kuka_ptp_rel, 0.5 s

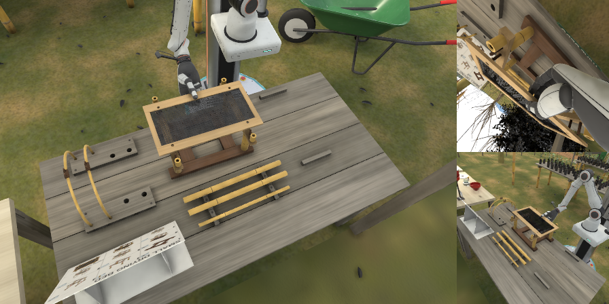R joints 75 32 135 -60 -80 -153, 433 -340 206, 95 14 28, 30 -11 -95, 4, tips 22 56 175, 33 83 177, 9 79 176, -15 61 79, -31 59 72. Torso joints 504. Base. Camera 1233 -508 1189, -45 20 -87, 31 95 6

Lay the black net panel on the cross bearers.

PTP_REL {A1 0.07, A2 2.30, A3 -0.70, A4 0.67, A5 -0.27, A6 -1.60}
GRIP(0.1)
